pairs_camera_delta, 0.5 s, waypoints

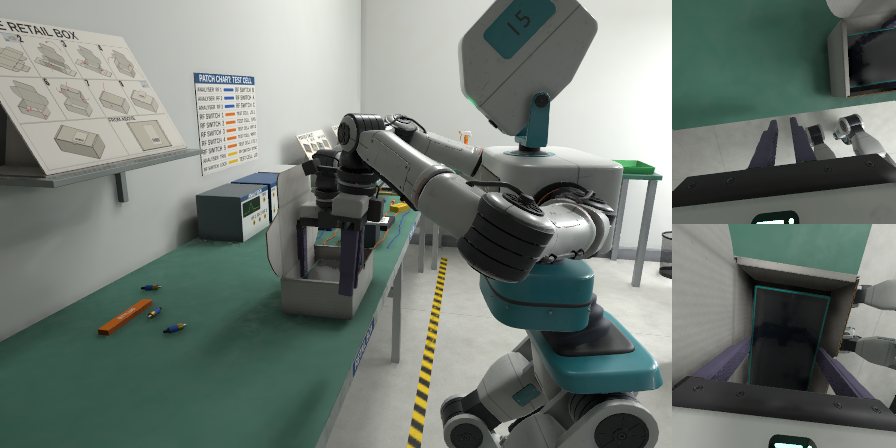R -12 116 1120, 1 96 27, 97 6 -25, 120. L 22 104 827, -7 95 29, 26 -26 93, 23. Base. Camera 461, -1 -96 -26

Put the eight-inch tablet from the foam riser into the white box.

R: position x=+0 y=+34 z=+9 rotation rx=-0.1 ry=+0.0 rz=+0.0 grip=-10 | L: position x=+0 y=+0 z=+0 | base forward=+0 left=+0 turn_left=+0.0
